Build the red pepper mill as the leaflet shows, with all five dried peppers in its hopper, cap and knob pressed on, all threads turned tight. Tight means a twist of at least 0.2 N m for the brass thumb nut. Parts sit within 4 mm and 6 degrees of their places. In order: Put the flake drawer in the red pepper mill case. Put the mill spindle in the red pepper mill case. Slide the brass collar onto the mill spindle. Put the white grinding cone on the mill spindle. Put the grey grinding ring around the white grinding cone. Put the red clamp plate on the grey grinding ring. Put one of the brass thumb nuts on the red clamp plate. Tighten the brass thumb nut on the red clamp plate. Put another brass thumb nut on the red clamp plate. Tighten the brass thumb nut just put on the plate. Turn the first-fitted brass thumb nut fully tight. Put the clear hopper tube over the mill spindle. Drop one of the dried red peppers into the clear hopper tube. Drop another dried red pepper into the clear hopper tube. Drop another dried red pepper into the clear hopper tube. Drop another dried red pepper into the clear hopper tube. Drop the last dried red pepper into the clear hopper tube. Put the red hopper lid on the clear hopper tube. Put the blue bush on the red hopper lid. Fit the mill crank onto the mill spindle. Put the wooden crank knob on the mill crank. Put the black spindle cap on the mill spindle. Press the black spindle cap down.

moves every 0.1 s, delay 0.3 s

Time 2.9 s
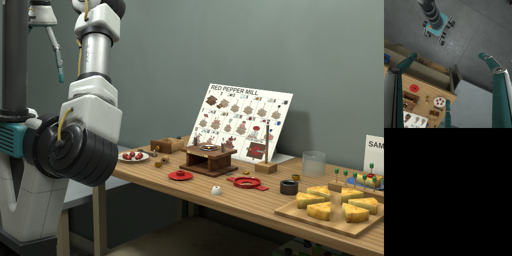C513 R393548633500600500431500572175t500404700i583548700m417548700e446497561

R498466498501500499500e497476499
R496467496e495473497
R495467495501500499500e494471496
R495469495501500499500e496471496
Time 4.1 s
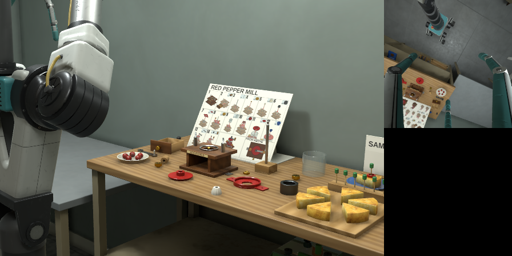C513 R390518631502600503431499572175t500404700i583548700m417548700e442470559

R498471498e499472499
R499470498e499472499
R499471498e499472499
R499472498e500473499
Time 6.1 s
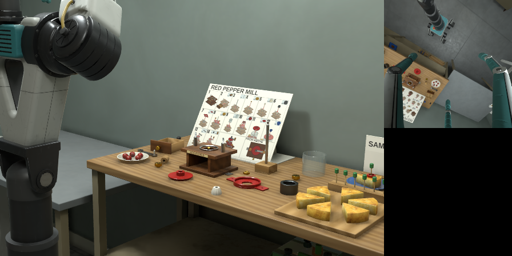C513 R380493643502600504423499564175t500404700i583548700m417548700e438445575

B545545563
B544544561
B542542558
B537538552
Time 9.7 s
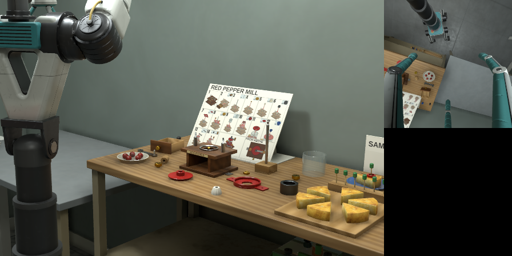C513 R378535707502600503443499582175t500404700i583548700m417548700e453446658

R549538520500519500500
R550538521500519500500
R550539520500519500500e525515504
R550539521500519501500e523515504
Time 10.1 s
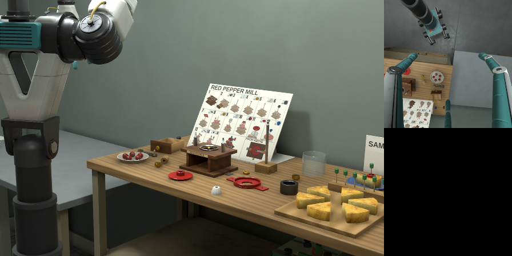C513 R395548714501600502461499592175t500404700i583548700m417548700e463450659

R549539520500519501500
R548537519500518500500
R542532517500516500500
R533525513500512500500
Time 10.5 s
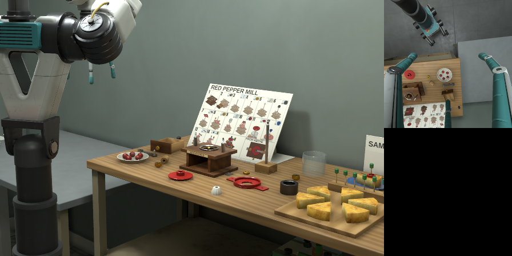C513 R412561721500600501482499598175t500404700i583548700m417548700e472455660

R522517509500508500500
R513510505500506500500
R506505503
R503502501
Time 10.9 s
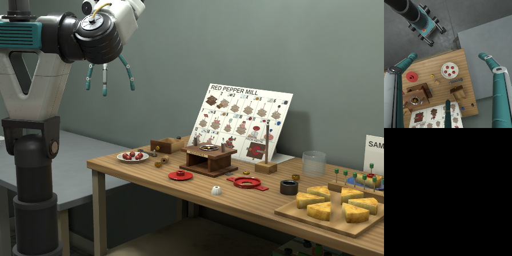C513 R426572727500600500500500600175t500404700i583548700m417548700e478460661

hold
hold
hold
hold
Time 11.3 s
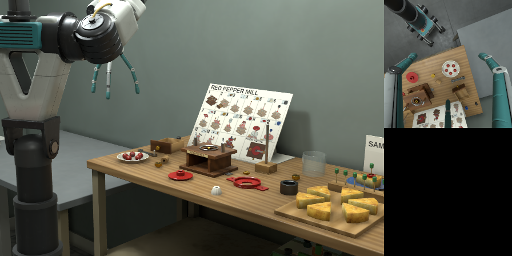C513 R429574728500600500504500600175t500404700i583548700m417548700e480462662

hold
R498499499
R497498499
R496498499
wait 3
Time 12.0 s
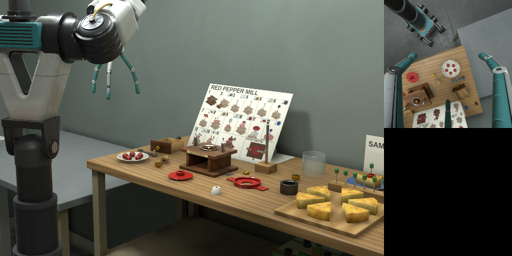C513 R429574728500600500504500600175t500404700i583548700m417548700e480462662

hold
Re508507501
Re520521504
Re530534507
R499499499e534543508
Re533548508
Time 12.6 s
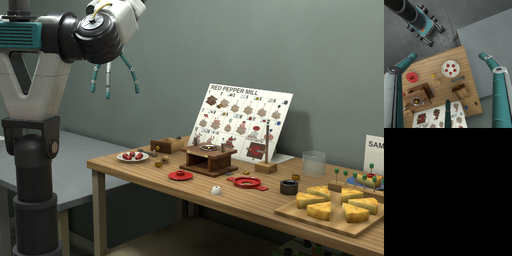C513 R429574728500600500504500600175t500404700i583548700m417548700e480462662

Re530551508
Re526552508
Re522553508
Re517553508
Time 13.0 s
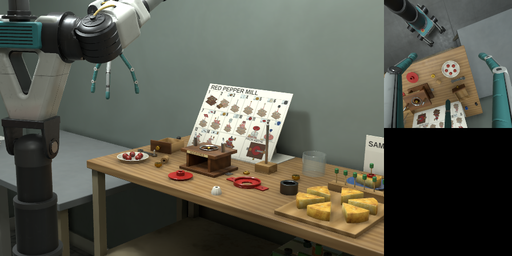C513 R429574728500600500504500600175t500404700i583548700m417548700e489474665

Re514553507
R499499499e509541505
Re505523502
hold
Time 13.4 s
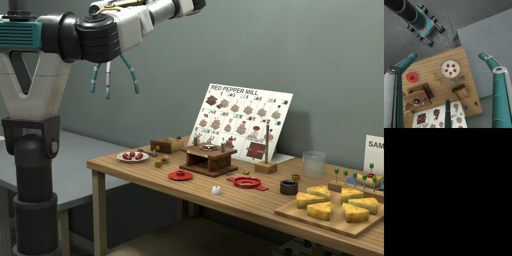C513 R429574728500600500504500600175t500404700i583548700m417548700e497491667

hold
hold
hold
Rt500505499i496498499m504498499
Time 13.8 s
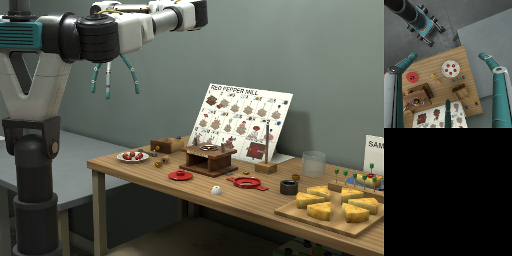C513 R429574728500600500504500600175t500404700i583548700m417548700e499501669

Rt500512502i492496501m508496501
Rt500528506i491495501m509495501
Rt500529505i489494501m511494501
Rt500524503i490494501m510494501
Rt500515499i491494500m509494500
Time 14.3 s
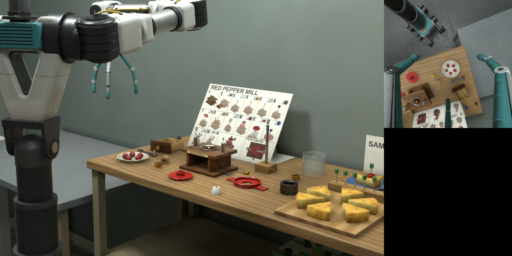C513 R429574728500600500504500600165t500413701i577545700m423545700e499501669

Rt500513499i491495500m509495500
Rt500511498i492495499m508495499
Rt500511497i493496499m507496499
Rt500510497
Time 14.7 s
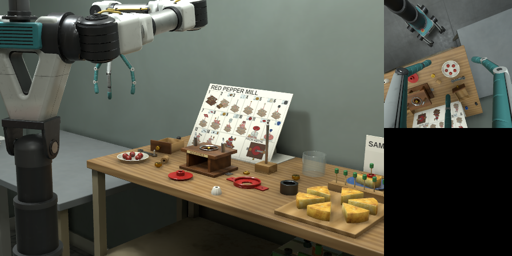C513 R429574728500600500504500600124t500444704i565537701m435537701e499501669

Rt500509497
Rt500505498
hold
hold
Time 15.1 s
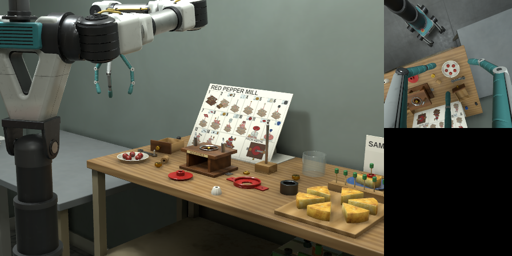C513 R429574728500600500504500600102t500459701i557533700m443533700e499501669

R505506506500503500500
R512515513500506500500
R521525522500509500500
R527533529500511499500
R531537533500513499500
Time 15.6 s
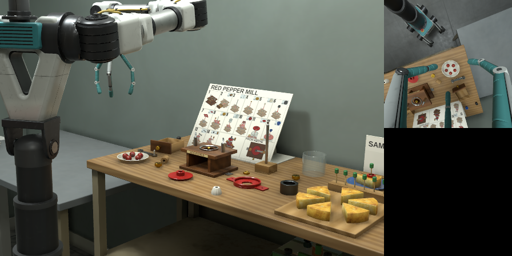C513 R430575729500600500505500600099t500462699i557533700m443533700e499501669

R533539535501514499500
R534539535501514500500
R534540534501514500500
R534540535501514500500
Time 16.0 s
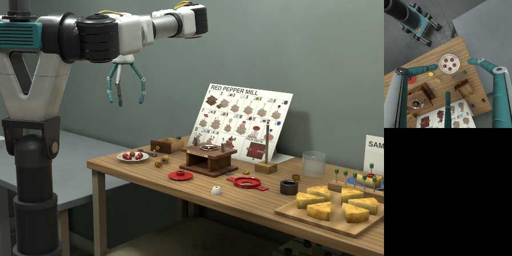C513 R439586739500600499518501598099t500462699i557533700m443533700e499507670

R533540535501514499500e488522510
R534540535501514499500e486521510
R533539535501514499500e481522513
R533538534501514499500e477524515
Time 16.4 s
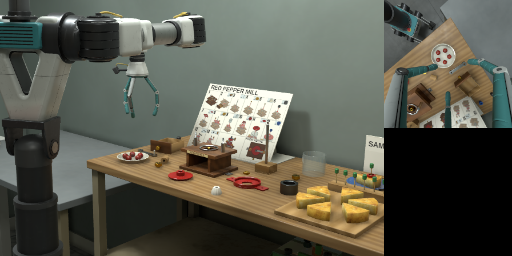C513 R451600751499600499534501594099t500462699i557533700m443533700e498515672

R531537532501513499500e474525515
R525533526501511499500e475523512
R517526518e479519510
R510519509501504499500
